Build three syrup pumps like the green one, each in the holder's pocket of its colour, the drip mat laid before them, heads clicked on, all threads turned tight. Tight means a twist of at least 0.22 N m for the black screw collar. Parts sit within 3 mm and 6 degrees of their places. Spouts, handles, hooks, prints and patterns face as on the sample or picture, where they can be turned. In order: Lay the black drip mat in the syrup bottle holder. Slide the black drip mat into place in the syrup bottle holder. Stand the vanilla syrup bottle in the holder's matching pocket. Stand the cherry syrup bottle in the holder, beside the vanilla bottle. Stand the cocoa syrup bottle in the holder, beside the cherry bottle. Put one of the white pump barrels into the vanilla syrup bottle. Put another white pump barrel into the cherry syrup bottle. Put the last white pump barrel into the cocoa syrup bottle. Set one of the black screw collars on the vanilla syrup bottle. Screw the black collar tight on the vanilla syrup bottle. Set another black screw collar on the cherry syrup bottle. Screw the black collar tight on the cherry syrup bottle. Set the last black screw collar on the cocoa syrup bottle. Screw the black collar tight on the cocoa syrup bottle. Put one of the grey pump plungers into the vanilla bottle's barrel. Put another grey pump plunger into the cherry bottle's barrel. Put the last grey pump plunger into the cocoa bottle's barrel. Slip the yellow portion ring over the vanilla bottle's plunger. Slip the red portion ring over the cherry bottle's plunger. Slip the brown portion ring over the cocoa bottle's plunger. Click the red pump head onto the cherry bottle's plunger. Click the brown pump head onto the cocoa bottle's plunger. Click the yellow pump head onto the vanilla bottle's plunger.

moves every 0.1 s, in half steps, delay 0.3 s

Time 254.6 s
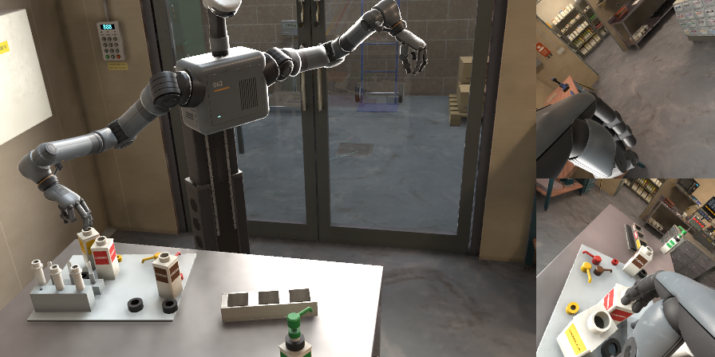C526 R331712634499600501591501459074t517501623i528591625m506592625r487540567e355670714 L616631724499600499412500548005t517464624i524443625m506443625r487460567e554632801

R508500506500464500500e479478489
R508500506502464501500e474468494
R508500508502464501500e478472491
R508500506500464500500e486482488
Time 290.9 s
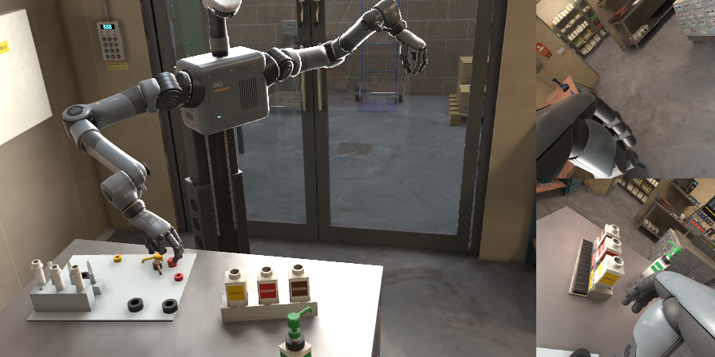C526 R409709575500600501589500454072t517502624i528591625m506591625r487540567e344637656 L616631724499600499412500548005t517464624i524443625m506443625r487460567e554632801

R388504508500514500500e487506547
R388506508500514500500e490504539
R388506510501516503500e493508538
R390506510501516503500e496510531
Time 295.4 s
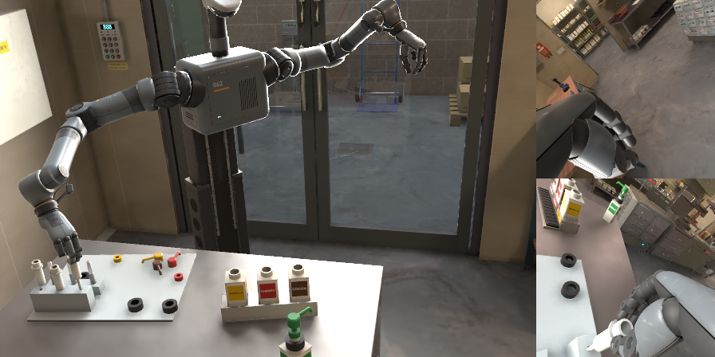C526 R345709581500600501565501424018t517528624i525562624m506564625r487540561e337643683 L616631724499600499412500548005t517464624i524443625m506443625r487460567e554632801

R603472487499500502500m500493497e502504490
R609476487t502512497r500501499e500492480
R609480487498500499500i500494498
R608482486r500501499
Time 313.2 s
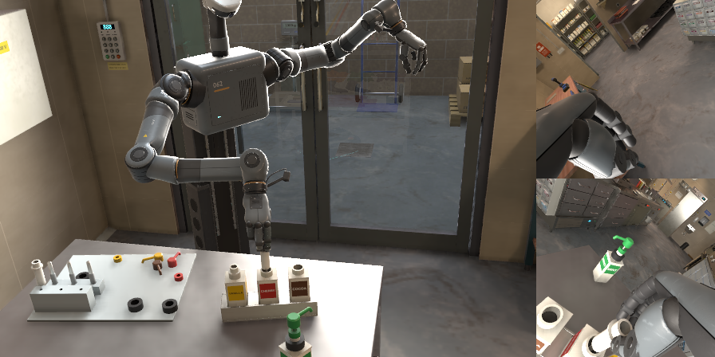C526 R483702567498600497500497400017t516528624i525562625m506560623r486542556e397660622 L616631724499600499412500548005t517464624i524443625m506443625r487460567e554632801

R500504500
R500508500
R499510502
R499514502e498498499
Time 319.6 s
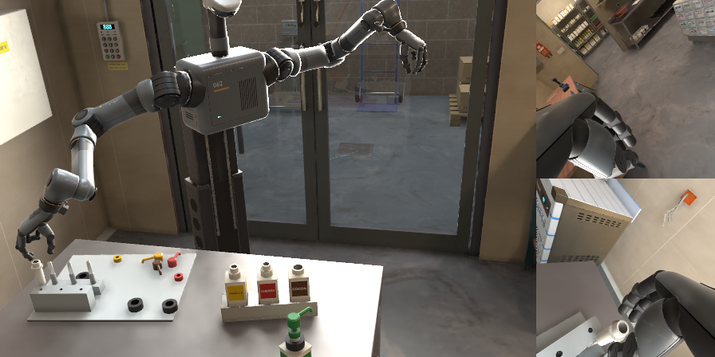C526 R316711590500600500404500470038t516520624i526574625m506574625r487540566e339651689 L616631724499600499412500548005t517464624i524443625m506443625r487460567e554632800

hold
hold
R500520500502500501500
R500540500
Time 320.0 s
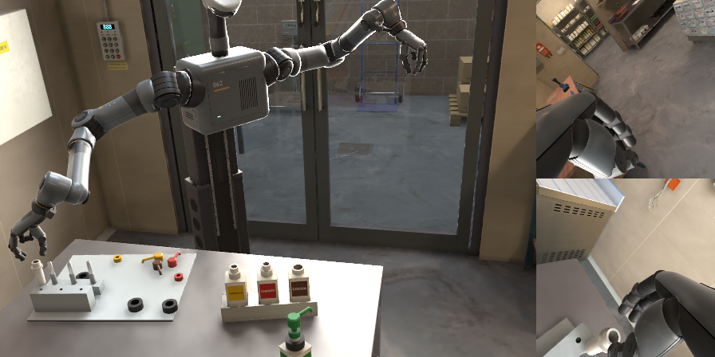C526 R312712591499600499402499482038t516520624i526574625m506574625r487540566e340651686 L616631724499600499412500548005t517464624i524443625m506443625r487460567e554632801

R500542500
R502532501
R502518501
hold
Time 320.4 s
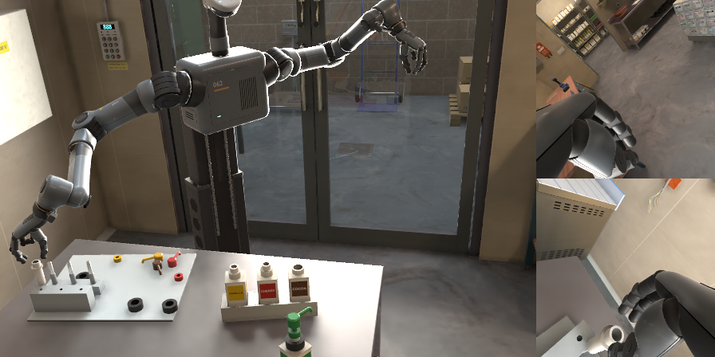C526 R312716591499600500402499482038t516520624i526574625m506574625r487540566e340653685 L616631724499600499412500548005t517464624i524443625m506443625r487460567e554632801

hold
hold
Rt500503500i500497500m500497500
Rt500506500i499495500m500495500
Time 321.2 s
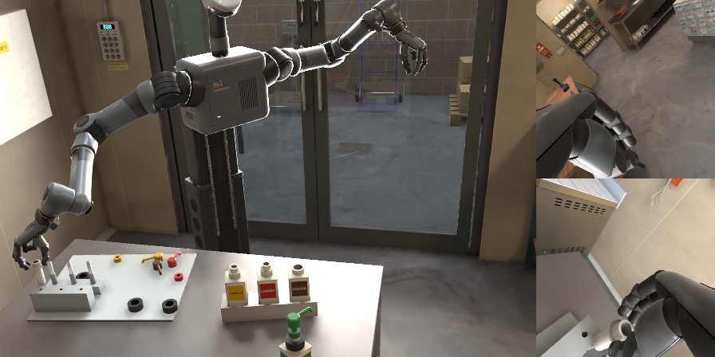C526 R312720591499600500402499482031t516523624i526570625m506571625r487540566e341654685 L616631724499600499412500548005t517464624i524443625m506443625r487460567e554632801

Rt500505500i499494500m500495500
Rt501500500i499494500m500494500
Rt501504499i500498499m500498499
Rt501510497i500497498m500497498r500500499
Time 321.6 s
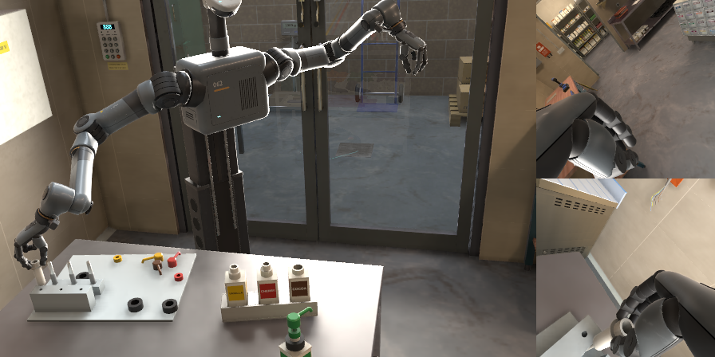C526 R312720591499600500402499482020t516528624i525564625m506565625r487540566e341654685 L616631724499600499412500548005t517464624i524443625m506443625r487460567e554632801

Rt501516496i500496498m500496498r500500497
Rt501516495i500494498m500494497
R500498500t502514496m500493497r500500497
R500482500i499493498m500492496r500500497
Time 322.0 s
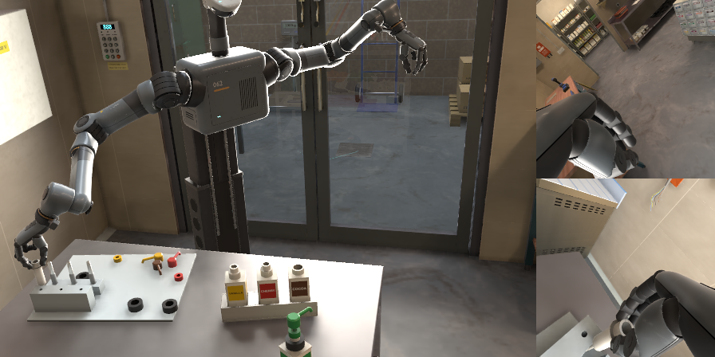C526 R312720591499600500402499482018t516529624i525562625m506565625r487540566e341654685 L616631724499600499412500548005t517464624i524443625m506443625r487460567e554632801

R500462500e491482505
R500448500r500500497e490476504
R500440500e491478505
R501438498t501513497m500491497r500501497e493480506
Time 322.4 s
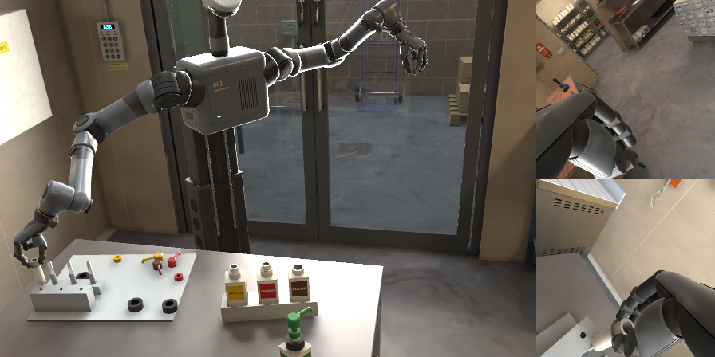C526 R312718591499600500402499482017t516531623i525563625m506565625r487540562e341654685 L616631724499600499412500548005t517464624i524443625m506443625r487460567e554632801

R503442499500498500500e494484504
R517460496502486501500e500500511
R537478494502472501500r500501498e506516518
R562482491502466501500
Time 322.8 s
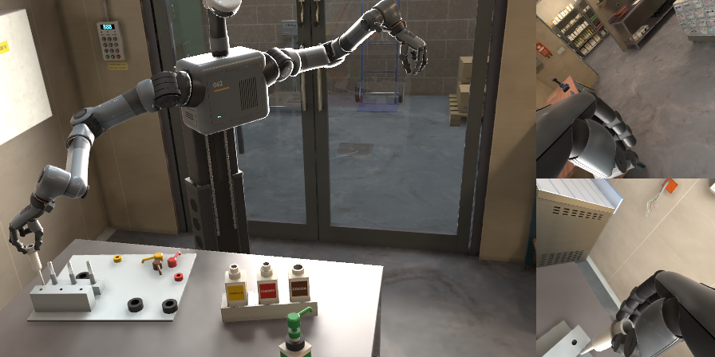C526 R312705591499600500402499482017t516530624i525562625m506565625r487541559e339649687 L616631724499600499412500548005t517464624i524443625m506443625r487460567e554632801

R587478489502466501500
R600478488502470501500e492478499
R607478488502474501500e492476488
R609480487501476498500e496486479
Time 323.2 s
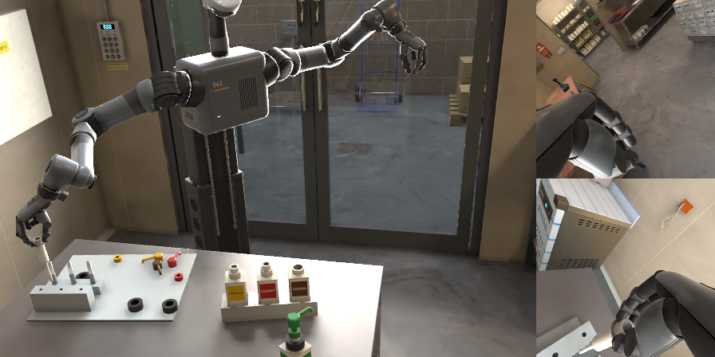C526 R322699589498600501407498463017t516530624i525562625m506565625r487542557e339650690 L616631724499600499412500548005t517464624i524443625m506443625r487460567e554632801

R608480486501478498500
R605482487502480501500
R603480487502482501500
R606480485501482498500e504490450
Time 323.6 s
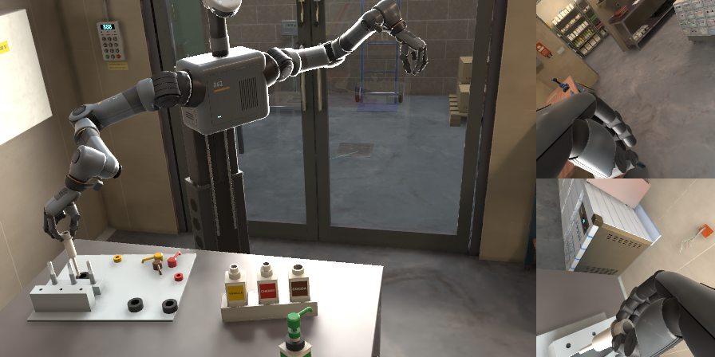C526 R345695587497600501416499445017t516530624i525562625m506565625r487542556e338647688 L616631724499600499412500548005t517464624i524443625m506443625r487460567e554632801

R608482486501482498500e506486444
R607482488502482501500e512488436
R608482486502482501500e514482430
R605482487500484500500e520478426
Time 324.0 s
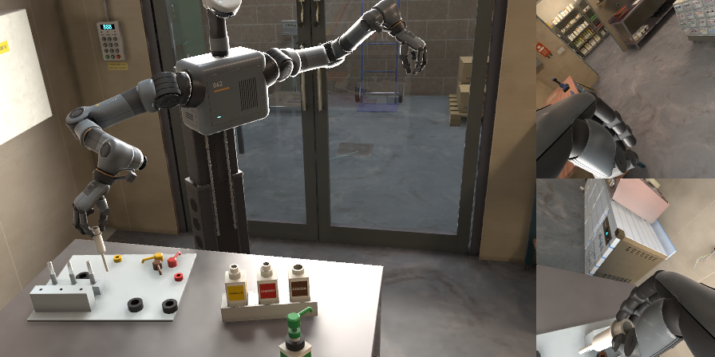C526 R368691584497600501425498434017t516530624i525562625m506565625r487542556e339646678 L616631724499600499412500548005t517464624i524443625m506443625r487460567e554632800

R608482486500484500500e523472423
R608482486501484498500
R608484486501482498500
R605484487500484500500
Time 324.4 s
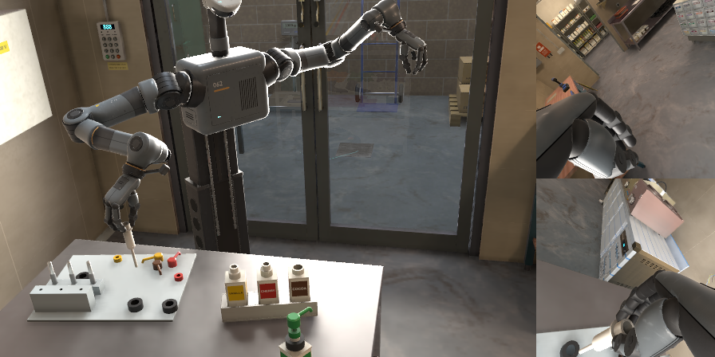C526 R391687581495600502433498425017t516530624i525562625m506565625r487542556e342642663 L616631724499600499412500548005t517464624i524443625m506443625r487460567e554632801

R602484488500484500500
R600484488501484498500
R603486487501484498500t503513496r500501500
R606488485501484498500
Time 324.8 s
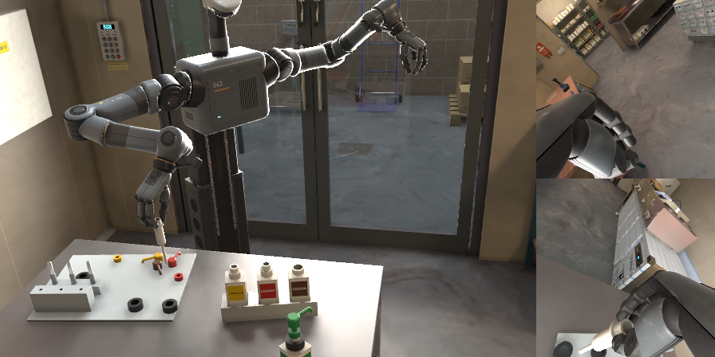C526 R414684578494600501443498418017t516530624i525562625m506565625r487542556e350634646 L616631724499600499412500548005t517464624i524443625m506443625r487460567e554632801

R609488487501482498500
R611488488500482500500
R611488488500482500500
R609488487500480500500
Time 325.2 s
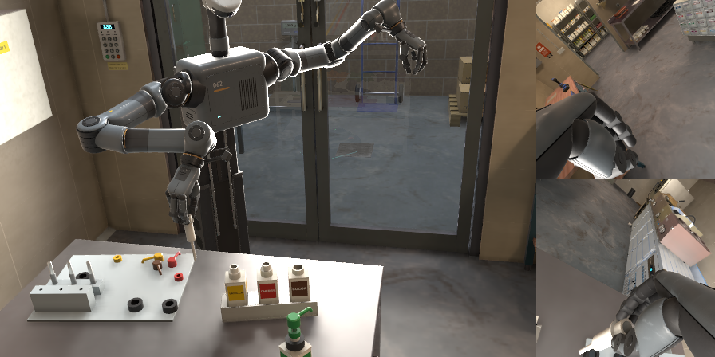C526 R436681575495600501453499412017t517530624i525562625m506565625r486543556e363639632 L616631724499600499412500548005t517464624i524443625m506443625r487460567e554632800

R609490487500480500500
R608492486498480499500
R607494488498480499500
R607498488500478500500t501513497m500491496e584496481
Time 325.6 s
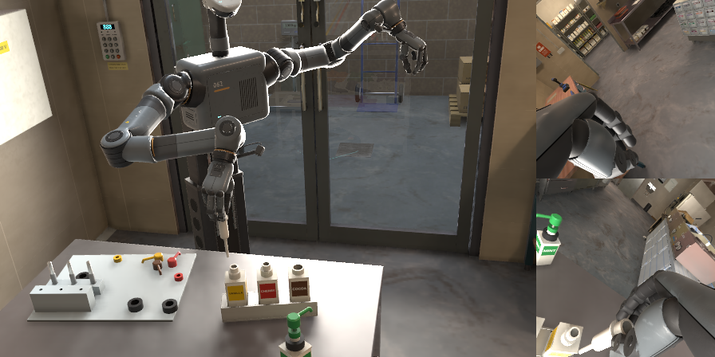C526 R460679572493600501465499406017t517530624i525562625m506565625r486543556e382647621 L616631724499600499412500548005t517464624i524443625m506443625r487460567e554632800

R609500487500476500500e582490484
R605506487498472499500
R602512488498470499500
R582520491500470500500
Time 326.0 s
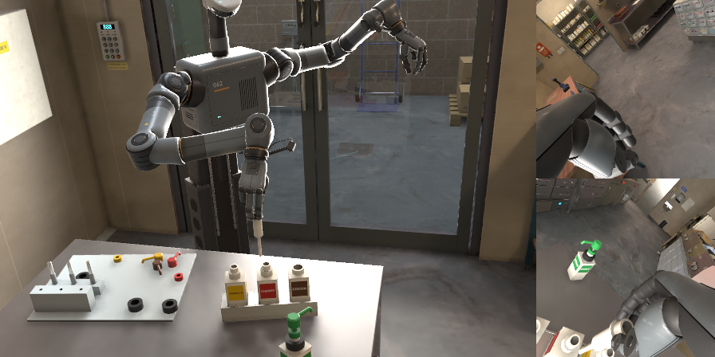C526 R483678570492600500481499402017t517530624i525562625m506565625r486543556e402648616 L616631724499600499412500548005t517464624i524443625m506443625r487460567e554632801

R557524493500470500500
R530524495499476497500
R510518498499484497500
R498514499501492498500
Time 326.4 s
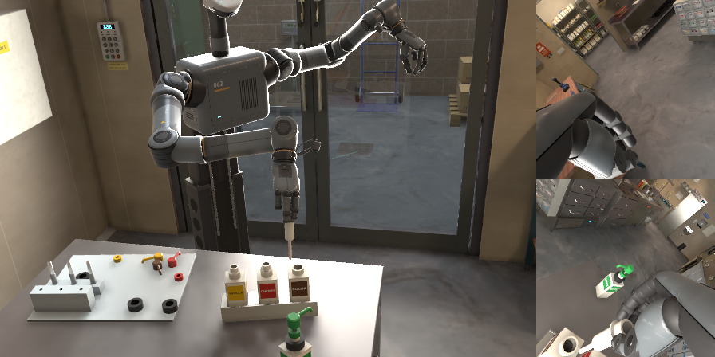C526 R503682568491600499502499400017t516530624i525562625m506565625r486543556e418647615 L616631724499600499412500548005t517464624i524443625m506443625r487460567e554632801

hold
hold
hold
R499524502497500497500i500495498m500490495
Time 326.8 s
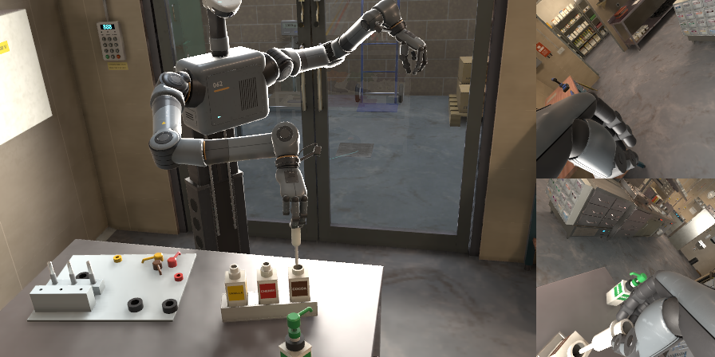C526 R506685567492600498513499401017t516530624i525562625m506565625r486543556e418648615 L616631724499600499412500548005t517464624i524443625m506443625r487460567e554632801

R497548501496500494500
R497564503
R497560501e497518507
R500552500e500512504
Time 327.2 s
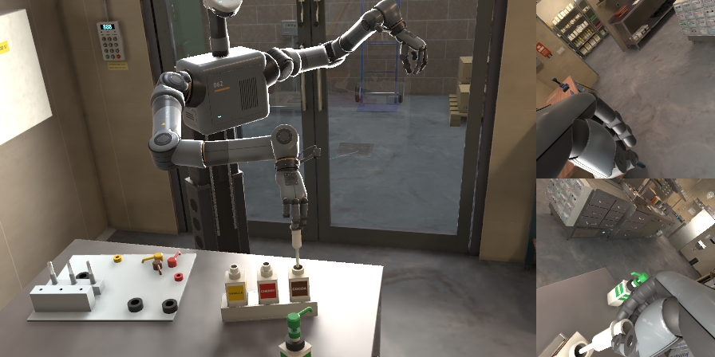C526 R506689567493600496513497401017t516530624i525562624m506565625r486543556e418649615 L616631724499600499412500548005t517464624i524443625m506443625r487460567e554632800

R500536500
R500518500
R500504500
hold
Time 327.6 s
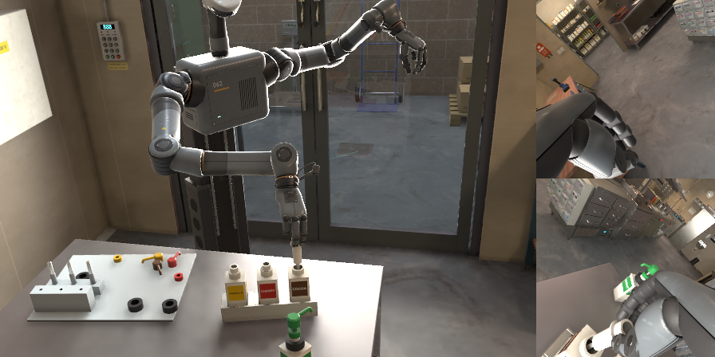C526 R505700567495600496513497401017t516530624i525562624m506565625r486543556e416653617 L616631724499600499412500548005t517464624i524443625m506443625r487460567e554632801

hold
hold
hold
R500504500
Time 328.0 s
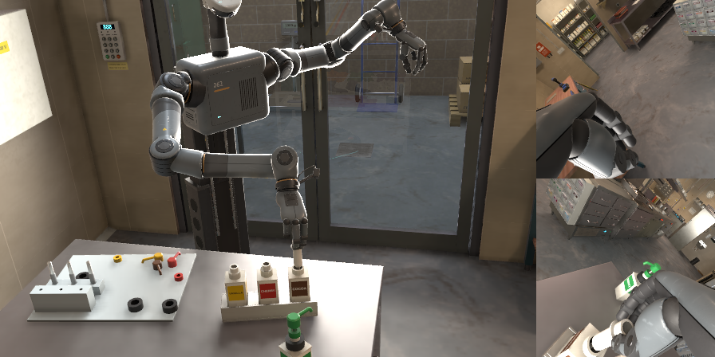C526 R505702567495600496513497401017t516530624i525562624m506565625r486543556e416654617 L616631724499600499412500548005t517464624i524443625m506443625r487460567e554632800

R498508499502500501500
R498512499
R500514500
R500526500
R500540500
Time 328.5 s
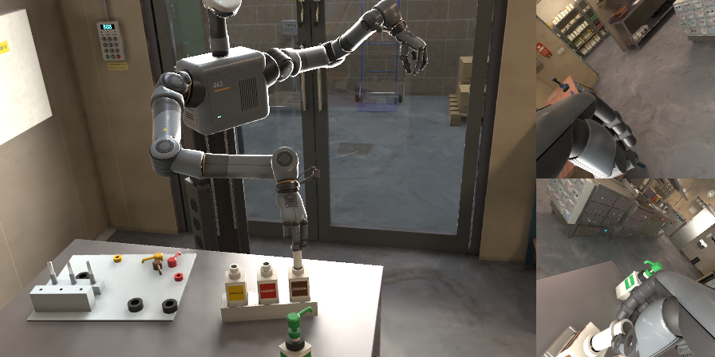C526 R505703567494600497513497401017t516530624i525562624m506565625r486543556e416654617 L616631724499600499412500548005t517464624i524443625m506443625r487460567e554632800

R499552502
R499556502
R498548499
R500536500
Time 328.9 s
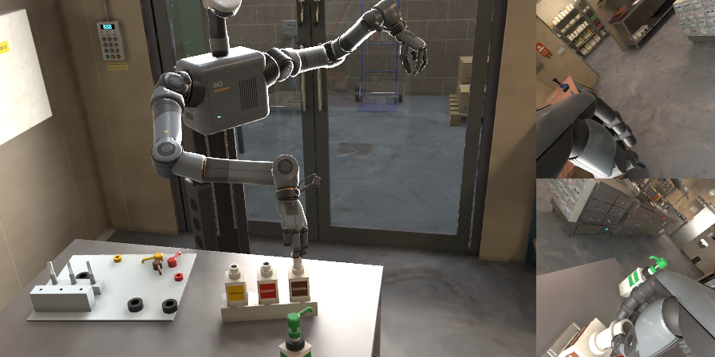C526 R505710567494600497513498401017t516530624i525562624m506565625r486543556e417657618 L616631724499600499412500548005t517464624i524443625m506443625r487460567e554632800

R500516500
hold
hold
hold
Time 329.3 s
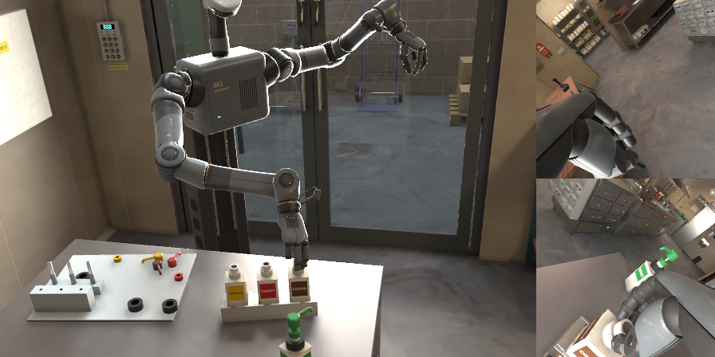C526 R505719567494600497513497401017t516530624i525562624m506565625r486543556e418660620 L616631724499600499412500548005t517464624i524443625m506443625r487460567e554632800

Rt501510497i500497500m500492497
Rt500503499i500499500m500497499
Rt500499500i500501500m500501500
Rt500499500m500502500
Rt500498500i500502500m500503500
Rt500497500i500503500m500503500
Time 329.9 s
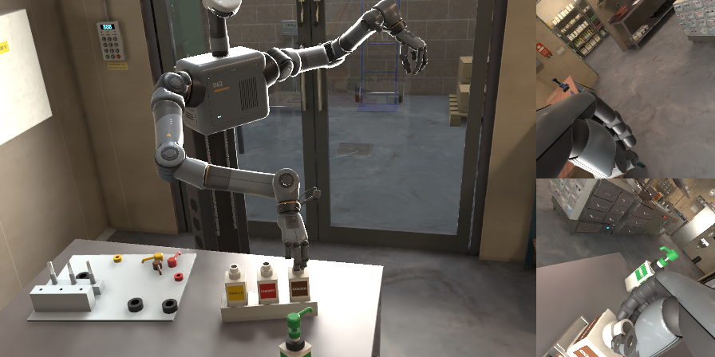C526 R505719567494600496513497401018t516529624i525562625m506565625r486543556e418661621 L616631724499600499412500548005t517464624i524443625m506443625r487460567e554632800

Rt500493500i501506500m500505500r500499502
Rt501487500i501514500m500510500r500499505
Rt501485500i502517500m500514500r500497506
Rt501487500i501514500m500513500r500498507
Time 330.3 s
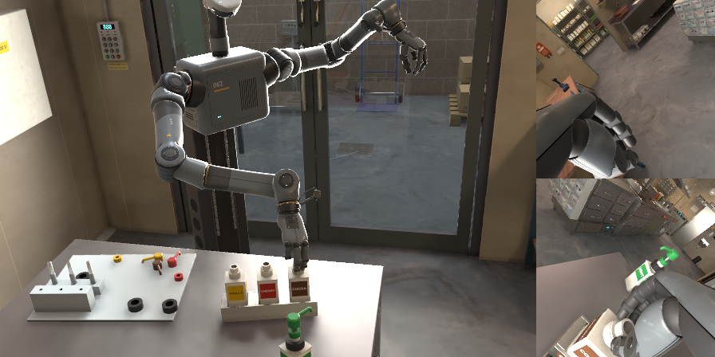C526 R505719567494600497513497401024t516527624i525565624m506568625r486543556e418661621 L616631724499600499412500548005t517464624i524443625m506443625r487460567e554632800

Rm500507500r500499505
Rt500497500r500500504
hold
hold
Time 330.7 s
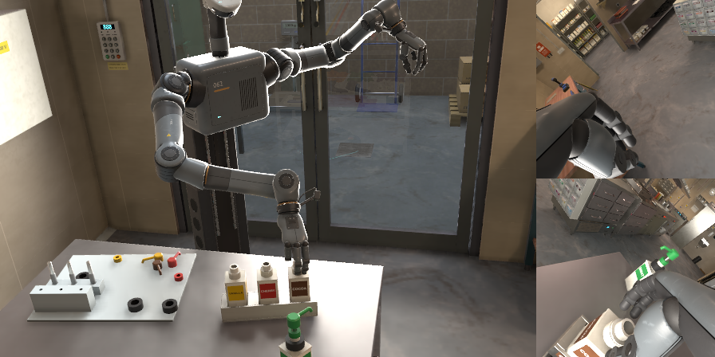C526 R505719567494600497513497401055t517511624i527582624m506583625r487540564e418661621 L616631724499600499412500548005t517464624i524443625m506443625r487460567e554632800

hold
R500498500
R500492500
R497470501500504500500e497484492
R487448501500510500500
R454446502500518500500
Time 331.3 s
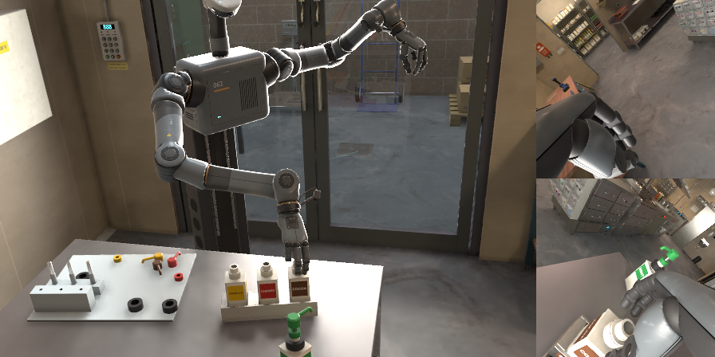C526 R505719567494600497513497401058t517509624i527584624m506584625r487540567e418661621 L616631724499600499412500548005t517464624i524443625m506443625r487460567e554632800

R417462507501522498500
R395480508501522498500
R388496508503520499500e408492507
R387506507503518499500
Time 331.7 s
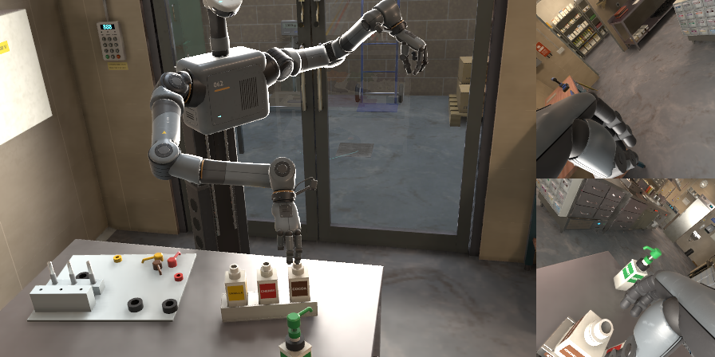C526 R499709568494600497503497400058t517509624i527584624m506584625r487540567e414658619 L617631724499600499412499548005t517464624i524443625m506443625r487460567e554632801

R388512508502516501500
R390518509502514501500
R392520509500514500500
R390522509500514500500e416468530
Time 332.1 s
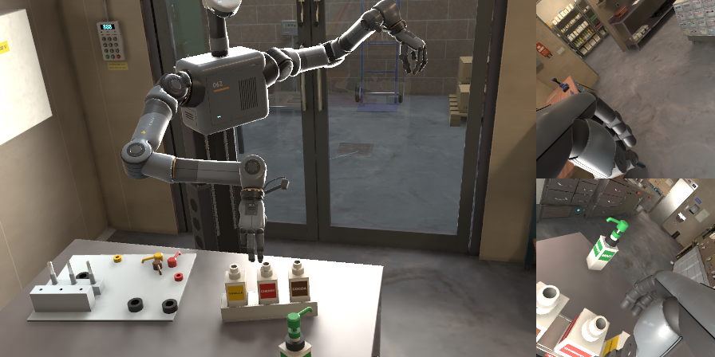C526 R475708570496600498489498401058t517509624i527584624m506584625r487540567e395656620 L616631724499600499412500548005t517464624i524443625m506443625r487460567e554632801

R392524509501512498500
R390528509501512498500
R395530508500512500500
R395532508502512501500
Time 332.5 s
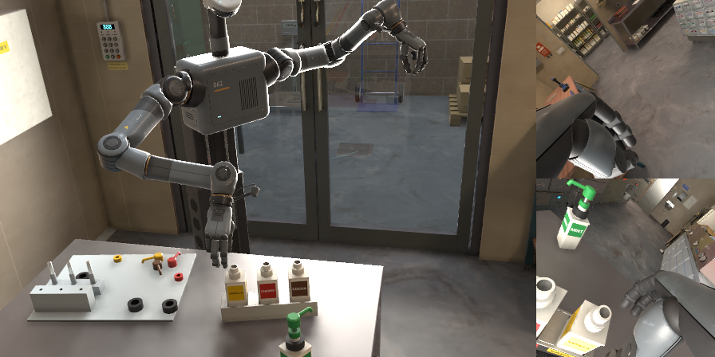C526 R452712571496600499479498402058t517509624i527584624m506584625r487540567e376652626 L616631724499600499412500548005t517464624i524443625m506443625r487460567e554632800

R395532508503514499500
R397534509501514498500e460446529
R397536509500514500500e468442524
R395540508500514500500e476454522
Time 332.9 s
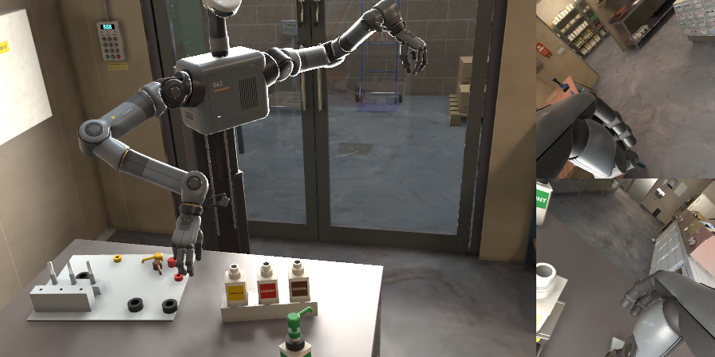C526 R429719573497600499471499404058t517509624i527584624m506584625r487540567e361643634 L616631724499600499412500548005t517464624i524443625m506443625r487460567e554632801

R397542507500514500500e481464520
R401548509499516497500
R404550508499516497500
R417552507500518500500
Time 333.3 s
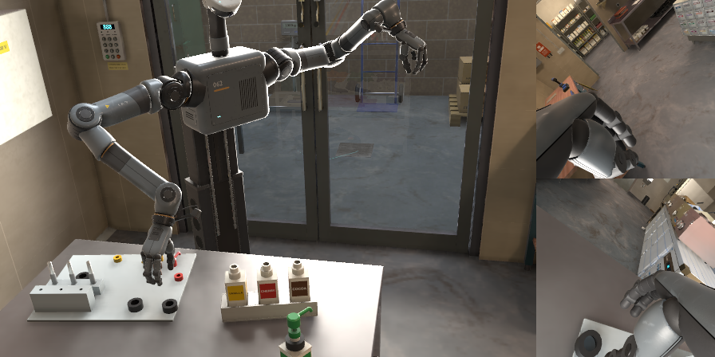C526 R406727575498600500461499408058t517509624i527584624m506584625r487540567e354632640 L616631724499600499412500548005t517464624i524443625m506443625r487460567e554632801

R433552505500518500500
R457546504500516500500
R477534503500512500500
R493518501498508499500
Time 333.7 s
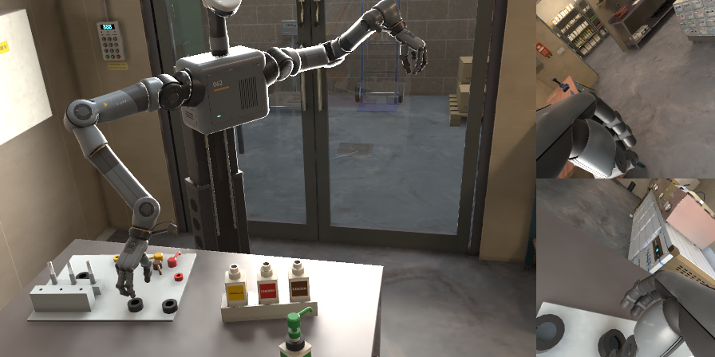C526 R387738577499600500450499414058t517509624i527584624m506584625r487540567e351629644 L616631724499600499412500548005t517464624i524443625m506443625r487460567e554632801

hold
R502500501500500500500
hold
R500502500
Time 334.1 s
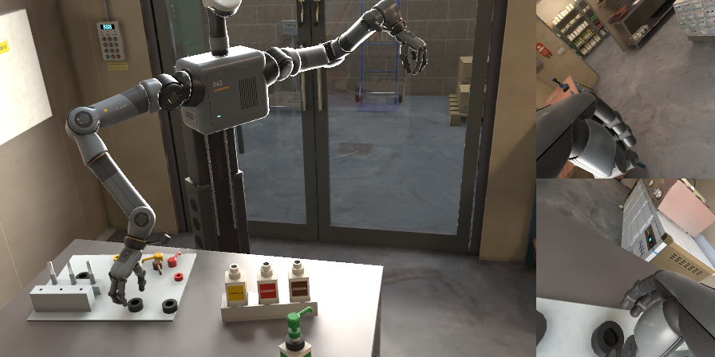C526 R383744577500600499443499418058t517509624i527584624m506584625r487540567e350635645 L616631724499600499412500548005t517464624i524443625m506443625r487460567e554632801

R502520501
R504540502
R502542501
R500534500
R500518500
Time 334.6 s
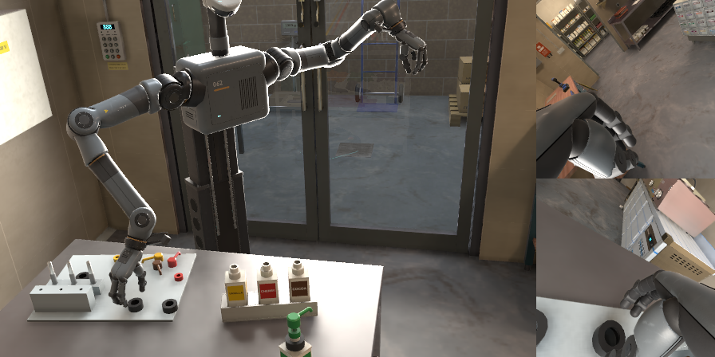C526 R383746577499600500443499418058t517509624i527584624m506584625r487540567e350637646 L616631724499600499412500548005t517464624i524443625m506443625r487460567e554632801

hold
R500500500
hold
Rt500503500i500497501m500497500
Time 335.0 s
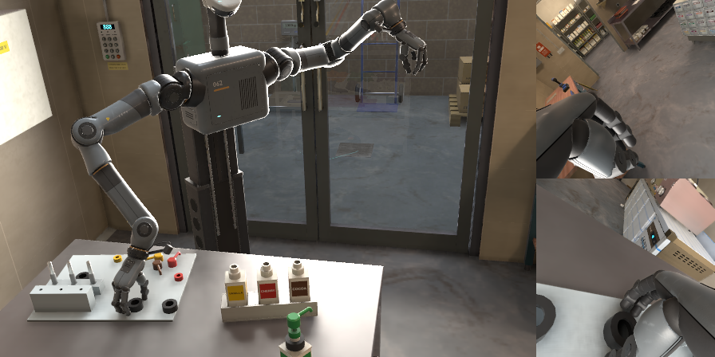C526 R383753578499600500443499418058t517509624i527584624m506584625r487540567e351644646 L616631724499600499412500548005t517464624i524443625m506443625r487460567e554632801

Rt500505500i499495501m500495500
Ri500495500m500495500
Rt500504500i500495500m500494500
Rt500504500i499494500m500494500
Rt500504500m500494500
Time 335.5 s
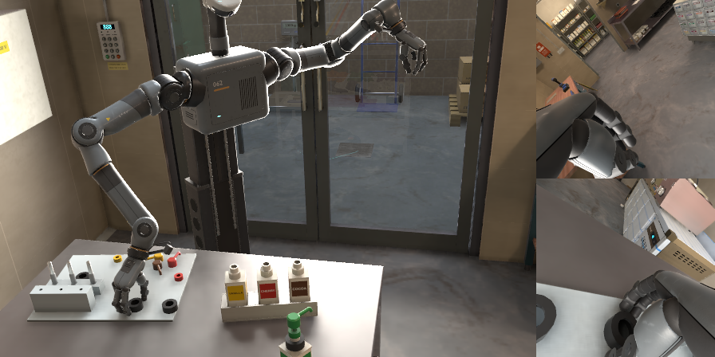C526 R383753578499600499443499418051t517512624i527580625m506580625r487540567e352644646 L616631724499600499412500548005t517464624i524443625m506443625r487460567e554632801

Rt500504500i499494500m500494500
Rt500504500i499493500m500494500
Rt500501499i500497499m500499499
Rt500511498i500495498m500496498r500500499
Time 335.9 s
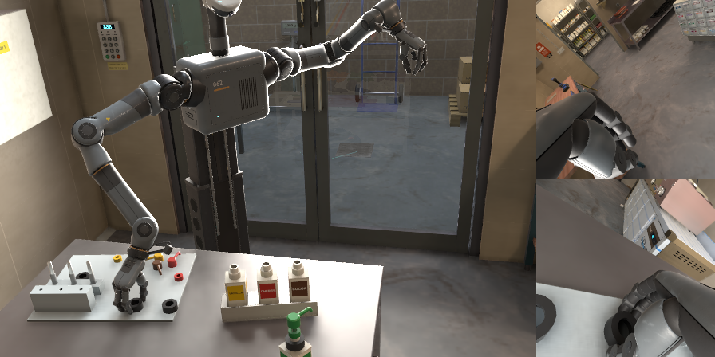C526 R383753578499600499443499418041t517516624i526574625m506573625r487540567e352644646 L616631724499600499412500548005t517464624i524443625m506443625r487460567e554632801

Rt501520496i499492498m500493497r500500497
Rt502526494i499489497m500490496
R500498500500498500500i499488498m500490497r500500497
R502486501500496500500i499487497m500488496r500500497
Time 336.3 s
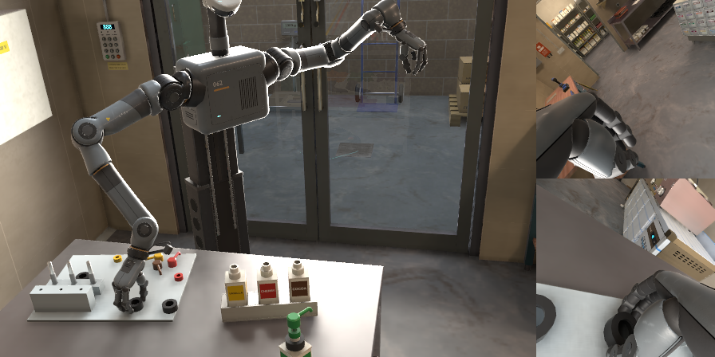C526 R383753578499600499443499418038t517517623i526572625m506571624r487540566e351644646 L616631724499600499412500548005t517464624i524443625m506443625r487460567e554632801

R507472499500490500500r500500497
R530458495500478500500r500500497
R558450491502470501500
R581444488503468499500i499487497r500501497
